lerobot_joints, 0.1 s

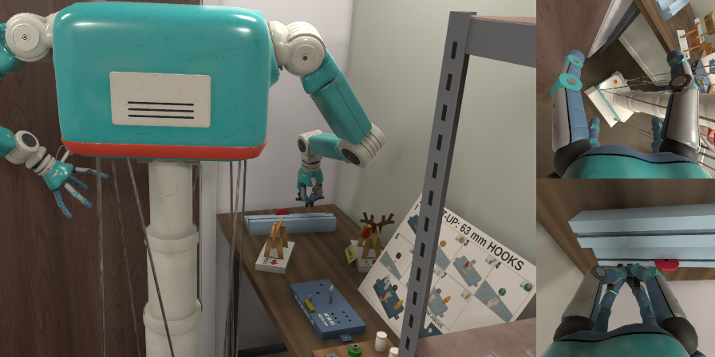R joints 14 39 -30 83 31 -66 -25, 445 -388 873, 27 -7 -96, 62 77 12, 3, tips 0 -6 120, 8 0 123, 0 11 122, -11 0 122. L joints -9 65 -39 114 -91 30 -63, 254 267 944, 23 -68 -70, 25 -66 71, 126, tips 0 73 123, 73 0 123, 0 -73 123, -73 0 123. Torso joints 674. Base. Camera -1166 -149 1519, 94 -6 -34, -5 -100 4
{"right_j1.pos": 14.4, "right_j2.pos": 38.8, "right_j3.pos": -29.8, "right_j4.pos": 83.0, "right_j5.pos": 31.4, "right_j6.pos": -66.4, "right_j7.pos": -24.8, "right_grip.pos": 3, "right_thumb_x.pos": 0.0, "right_thumb_y.pos": -5.8, "right_thumb_z.pos": 120.4, "right_index_x.pos": 7.7, "right_index_y.pos": 0.0, "right_index_z.pos": 123.0, "right_middle_x.pos": 0.0, "right_middle_y.pos": 10.9, "right_middle_z.pos": 122.5, "right_ring_x.pos": -11.4, "right_ring_y.pos": 0.0, "right_ring_z.pos": 122.0, "left_j1.pos": -9.0, "left_j2.pos": 65.0, "left_j3.pos": -39.0, "left_j4.pos": 114.2, "left_j5.pos": -91.2, "left_j6.pos": 30.3, "left_j7.pos": -63.3, "left_grip.pos": 100, "left_thumb_x.pos": 0.0, "left_thumb_y.pos": 72.7, "left_thumb_z.pos": 123.1, "left_index_x.pos": 72.8, "left_index_y.pos": 0.0, "left_index_z.pos": 123.1, "left_middle_x.pos": 0.0, "left_middle_y.pos": -72.8, "left_middle_z.pos": 123.1, "left_ring_x.pos": -72.8, "left_ring_y.pos": 0.0, "left_ring_z.pos": 123.1, "t1.pos": 674.0, "forward.pos": 0.0, "left.pos": 0.0, "turn_left.pos": 0.0}

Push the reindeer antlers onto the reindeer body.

{"right_j1.pos": 6.0, "right_j2.pos": 41.2, "right_j3.pos": -29.7, "right_j4.pos": 97.9, "right_j5.pos": 22.9, "right_j6.pos": -66.2, "right_j7.pos": -14.4, "right_grip.pos": 0, "right_thumb_x.pos": 0.0, "right_thumb_y.pos": 19.2, "right_thumb_z.pos": 97.5, "right_index_x.pos": -32.3, "right_index_y.pos": 0.0, "right_index_z.pos": 77.8, "right_middle_x.pos": 0.0, "right_middle_y.pos": -28.8, "right_middle_z.pos": 81.3, "right_ring_x.pos": 26.5, "right_ring_y.pos": 0.0, "right_ring_z.pos": 83.0, "left_j1.pos": -9.0, "left_j2.pos": 65.0, "left_j3.pos": -39.0, "left_j4.pos": 114.2, "left_j5.pos": -91.2, "left_j6.pos": 30.3, "left_j7.pos": -63.2, "left_grip.pos": 100, "left_thumb_x.pos": 0.0, "left_thumb_y.pos": 72.7, "left_thumb_z.pos": 123.1, "left_index_x.pos": 72.8, "left_index_y.pos": 0.0, "left_index_z.pos": 123.1, "left_middle_x.pos": 0.0, "left_middle_y.pos": -72.8, "left_middle_z.pos": 123.1, "left_ring_x.pos": -72.8, "left_ring_y.pos": 0.0, "left_ring_z.pos": 123.1, "t1.pos": 673.9, "forward.pos": 0.0, "left.pos": 0.0, "turn_left.pos": 0.0}
